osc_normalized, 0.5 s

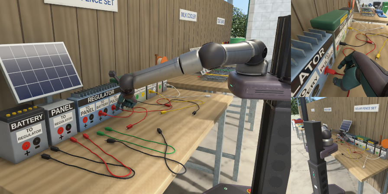R 689 105 60, 54 -19 -82, -33 -94 0, 15, tips 15 26 124, 15 69 125, 6 44 75, -10 41 65, -21 39 59. Base. Camera 354 1156 425, 18 -94 -27, -98 -19 0

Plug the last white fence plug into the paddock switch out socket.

[-0.404, -0.179, 0.175, 0.000, 0.000, 0.000, 0.71, 0.001, 0.009, 0.000, 0.004, -0.011, 0.004, 0.000, 0.000, 0.000, 0.000, -0.007, 0.006, 0.000, 0.000, 0.000, -0.004, 0.000, 0.002]
